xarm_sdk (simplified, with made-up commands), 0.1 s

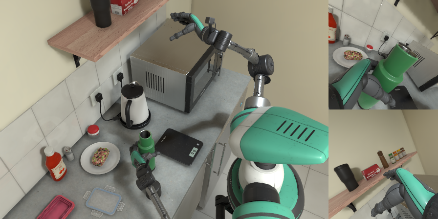R 393 -440 642, 95 -3 -31, 7 -94 32, 96, tips 15 -12 123, 21 106 124, 4 106 125, -13 107 122, -28 104 102. L 480 -194 138, -31 -86 -41, -94 35 0, 96, tips 15 12 123, 21 -106 124, 4 -106 125, -13 -107 122, -28 -104 102. Camera 278 640 1280, 10 -69 -72, -99 -14 -1
right.set_servo_cartesian([393.3, -439.8, 642.3, 133.4, -63.6, 47.9])
right.set_gripper_position(850)
right.move_thumb(14.9, -12.0, 123.1)
right.move_index(21.1, 105.6, 124.2)
right.move_middle(3.9, 106.3, 125.3)
right.move_ring(-12.6, 106.7, 121.6)
right.move_little(-28.2, 104.3, 102.2)
left.set_servo_cartesian([479.8, -193.8, 138.0, -179.4, -66.0, -110.8])
left.set_gripper_position(850)
left.move_thumb(15.1, 12.0, 123.1)
left.move_index(21.1, -105.6, 124.2)
left.move_middle(4.0, -106.2, 125.3)
left.move_ring(-12.6, -106.9, 121.5)
left.move_little(-28.1, -104.4, 102.2)

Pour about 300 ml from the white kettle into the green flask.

right.set_servo_cartesian([393.2, -439.5, 642.3, 133.3, -63.6, 47.9])
left.set_servo_cartesian([478.2, -197.1, 137.2, -179.4, -66.0, -110.8])
